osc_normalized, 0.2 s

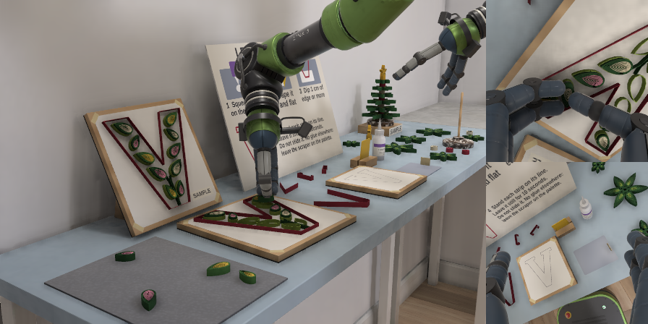R 447 -189 205, 63 5 -78, -22 -95 -24, 126, tips 0 -75 146, 12 74 147, -12 74 147. L 495 243 32, -10 1 -99, -67 74 8, 3, tips 0 10 129, 12 -10 131, -12 -10 131. Base. Camera -153 919 330, 70 -67 -24, -69 -72 -1

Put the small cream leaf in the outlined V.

[0.000, 0.000, 0.000, 0.000, 0.000, 0.000, -1.00, 0.000, 0.000, 0.000, 0.000, 0.000, 0.000, 0.000, 0.000, 0.000, 0.004, 0.011, -0.022, 0.000, 0.000, 0.000, 1.00, 0.000, 0.000, 0.000, 0.000, 0.000, 0.000, 0.000, 0.000, 0.000, 0.000, 0.000, 0.000]
